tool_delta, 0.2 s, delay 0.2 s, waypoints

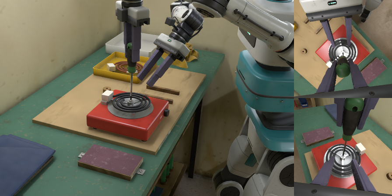R 19 549 1191, -59 71 -38, -54 0 84, 50. L -29 453 1160, 2 100 1, 54 0 -84, 33. Base. Camera 714, 2 46 89, 100 -4 0

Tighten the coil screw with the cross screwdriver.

R500500500 L500500505498500585468 B500500500
